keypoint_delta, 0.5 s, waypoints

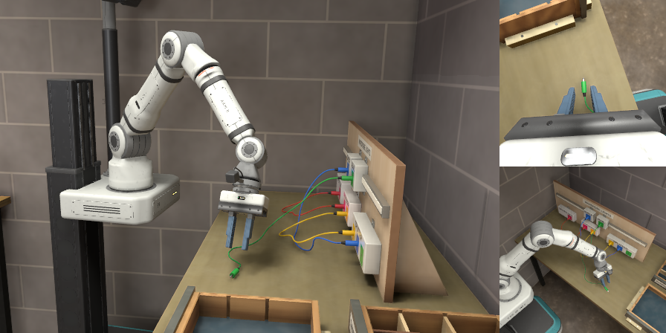R -20 400 1001, -14 90 -40, -94 1 33, 29. Base. Camera 476, 0 21 98, 100 -2 0

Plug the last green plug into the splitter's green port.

R496561491498500500499500502
